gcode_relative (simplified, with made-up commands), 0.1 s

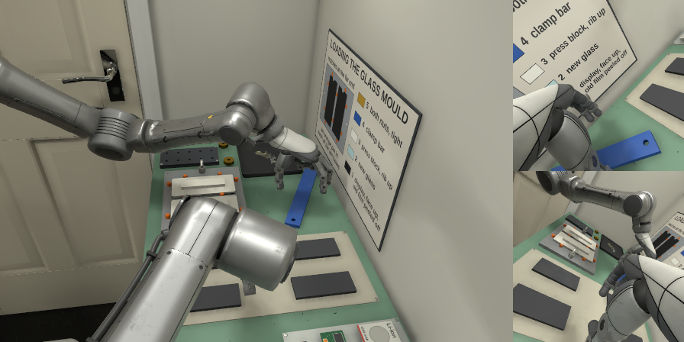R 622 -74 93, 2 12 -99, 17 98 12, 24, tips 15 23 122, 17 79 123, 7 47 80, -11 43 71. L 784 178 60, 10 -2 -99, -96 26 -11, 82, tips 11 -2 134, 26 -101 136, 7 -100 135, -11 -43 72. Base. Camera 556 -504 611, 14 80 -58, 99 -16 2

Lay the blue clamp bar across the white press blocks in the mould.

T1 G91 G1 X0.0 Y0.0 Z0.0 A0.0 B0.0 C0.0 S24.7
T2 G91 G1 X3.6 Y5.4 Z-2.0 A0.1 B0.4 C-1.1 S65.1
T2 M100 (thumb) 0.5 -3.3 0.1
T2 M100 (index) 0.1 3.2 0.6
T2 M100 (middle) 0.0 3.5 0.0
